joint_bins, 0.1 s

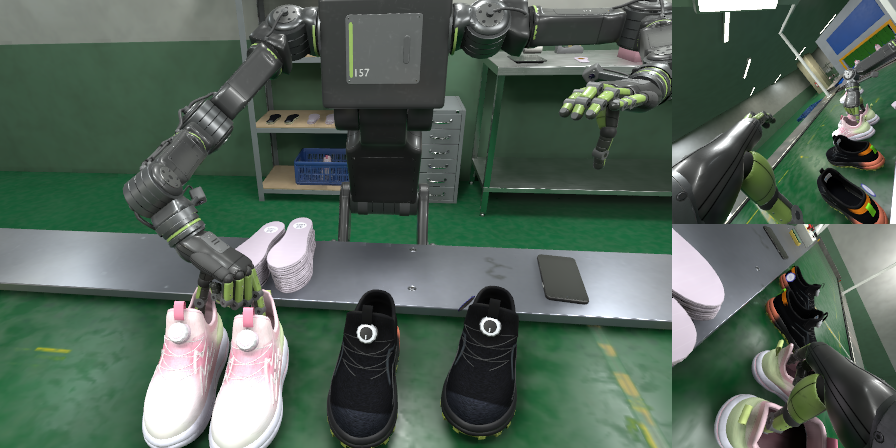R joints 55 27 -42 50 83 -72 -89, 612 -214 63, 23 -2 -97, 3 100 -1, 62, tips 15 -6 125, 15 99 126, 6 44 74, -10 40 66, -21 40 59. L joints 39 91 -48 110 165 -26 -83, 470 307 295, 45 -44 -77, -54 56 -63, 96, tips 15 36 106, 21 -130 107, 4 -130 108, -13 -131 104, -31 -124 84. Torso joints 443. Camera 1147 40 513, -88 -13 -46, -13 99 -3

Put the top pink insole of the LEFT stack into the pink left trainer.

129 127 127 126 128 125 130 164 128 128 128 128 128 128 128 128 128 128 128 128 128 127 129 128 128 128 128 128 128 128 255 128 128 128 128 128 128 128 128 128 128 128 128 128 128 128 128
